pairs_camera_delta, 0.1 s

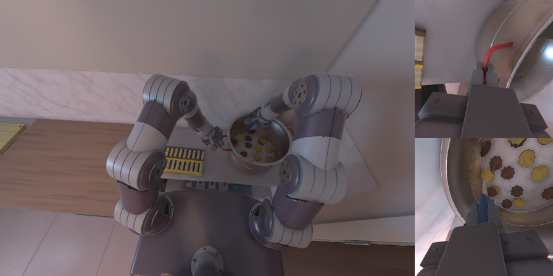R 232 -65 779, -16 26 95, 54 83 -14, 18. L 70 30 781, 50 42 76, 86 -36 -36, 9. Base. Camera 1616, 0 -55 -84

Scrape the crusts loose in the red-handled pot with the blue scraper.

R: position x=+6 y=+1 z=+5 rotation rx=+2.4 ry=-2.3 rz=-15.3 grip=-18 | L: position x=+1 y=+0 z=+0 rotation rx=+0.1 ry=+0.3 rz=+0.5 grip=-9 | base forward=+0 left=+0 turn_left=+0.0
